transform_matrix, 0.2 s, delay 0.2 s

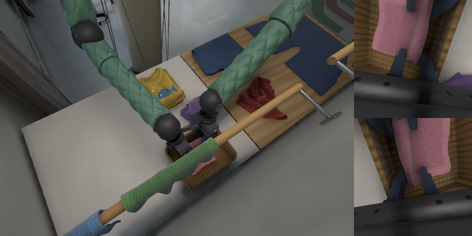R 836 245 52, 13 36 -92, 82 48 31, 30. L 791 318 52, 38 -6 -92, -82 -48 -31, 30. Base. Camera 1031 163 798, -42 6 -91, 4 100 5
right matrix: -0.558 0.819 0.133 0.836 0.796 0.483 0.364 0.245 0.234 0.309 -0.922 0.052; gripper: 0.030
left matrix: 0.427 -0.819 0.384 0.791 -0.874 -0.483 -0.058 0.318 0.233 -0.311 -0.921 0.052; gripper: 0.030
base: 0.000 0.000 0.000

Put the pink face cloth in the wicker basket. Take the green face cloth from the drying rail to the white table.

right matrix: -0.558 0.820 0.132 0.840 0.796 0.484 0.363 0.247 0.234 0.307 -0.922 0.059
left matrix: 0.427 -0.819 0.383 0.795 -0.874 -0.483 -0.059 0.320 0.233 -0.309 -0.922 0.058
